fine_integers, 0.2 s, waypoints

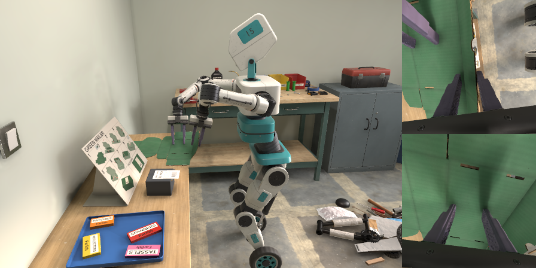R 506 -41 19, 0 43 -90, -100 -1 -1, 55. L 398 51 48, 23 -5 -97, -97 -1 -23, 32. Base. Camera 399 1593 698, -2 -93 -36, -100 3 -3
50551,-4139,1909,-19857,19569,4401,5474,39774,5094,4819,-21317,21150,-3012,3180,0,0,0

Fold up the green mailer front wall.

50134,-4236,1119,-19982,19623,4432,5574,40856,5114,4793,-22379,22025,-2231,1381,-5,-1,-1
